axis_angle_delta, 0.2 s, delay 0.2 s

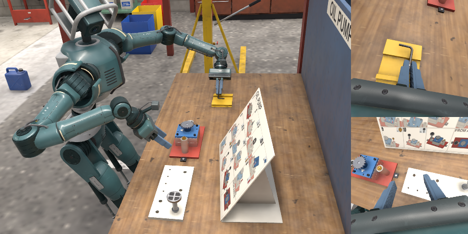R 410 -349 1027, 58 27 -77, 43 -90 1, 61. L 556 268 901, -2 -70 -71, -100 4 -1, 4. Base. Camera 680 -1374 1743, -18 84 -51, 98 17 -8

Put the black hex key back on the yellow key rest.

right position: 0.0 0.0 0.0
left position: 0.0 0.0 -1.5; rotation: 0.43 0.90 0.00 0.5; gripper: 0.0
base: 0.0 0.0 0.0
